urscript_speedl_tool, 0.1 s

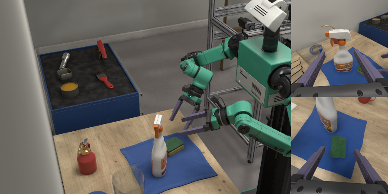R 106 1006 1357, -48 79 -37, -62 -2 78, 80. L 108 889 1178, -91 37 18, 19 0 98, 80. Camera 1138, -2 54 84, 100 4 0

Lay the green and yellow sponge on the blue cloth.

halt
